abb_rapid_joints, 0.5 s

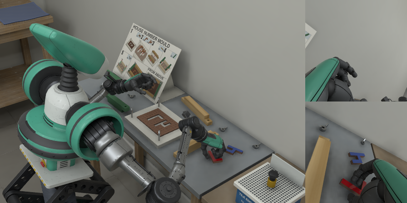R joints 36 61 -27 120 31 -83 61, 529 -313 15, 5 -2 -100, 92 -39 5, 24, tips 15 27 124, 24 67 125, 6 67 125, -10 40 66, -22 39 60. L joints 9 10 -1 124 97 -45 2, 468 48 191, 2 -100 1, -87 -2 -49, 34, tips 15 -13 124, 15 -81 126, 6 -43 75, -10 -40 66, -21 -39 59. Torso joints 182. Base. Camera -400 -1175 1089, 49 68 -55, 81 -59 0
T_ROB_R: MoveAbsJ [35.6,61.1,-27.3,120.1,31.5,-83.1,61.2], vmax, fine, tool0;
T_ROB_R: g_MoveTo 24.4;
T_ROB_R: Set_thumb [14.8,27.3,123.7];
T_ROB_R: Set_index [24.1,66.8,124.8];
T_ROB_R: Set_middle [6.0,66.7,124.9];
T_ROB_R: Set_ring [-9.8,40.1,66.3];
T_ROB_R: Set_little [-21.6,39.0,60.0];
T_ROB_L: MoveAbsJ [8.9,10.4,-1.0,123.6,97.0,-45.1,1.7], vmax, fine, tool0;
T_ROB_L: g_MoveTo 34.2;
T_ROB_L: Set_thumb [14.9,-12.7,124.3];
T_ROB_L: Set_index [15.1,-80.7,125.5];
T_ROB_L: Set_middle [6.0,-43.1,74.6];
T_ROB_L: Set_ring [-9.8,-40.1,66.3];
T_ROB_L: Set_little [-21.2,-38.9,59.5];
Set_torso [182.5];
Set_base [0.0,0.0,0.0];

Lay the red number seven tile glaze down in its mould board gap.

T_ROB_R: MoveAbsJ [35.6,61.0,-27.4,119.8,31.4,-83.0,61.1], vmax, fine, tool0;
T_ROB_R: g_MoveTo 15.1;
T_ROB_R: Set_thumb [14.7,31.6,124.2];
T_ROB_R: Set_index [24.1,61.9,125.3];
T_ROB_R: Set_middle [6.0,60.8,125.3];
T_ROB_R: Set_ring [-10.7,40.2,65.8];
T_ROB_R: Set_little [-21.4,39.0,60.1];
T_ROB_L: MoveAbsJ [9.1,10.4,-1.1,123.5,96.9,-45.0,1.8], vmax, fine, tool0;
T_ROB_L: g_MoveTo 34.4;
T_ROB_L: Set_thumb [14.7,-12.3,124.4];
T_ROB_L: Set_index [15.0,-80.9,125.5];
T_ROB_L: Set_middle [6.0,-42.9,74.5];
T_ROB_L: Set_ring [-9.9,-40.1,66.2];
T_ROB_L: Set_little [-20.5,-38.9,59.5];
Set_base [0.1,0.0,0.0];
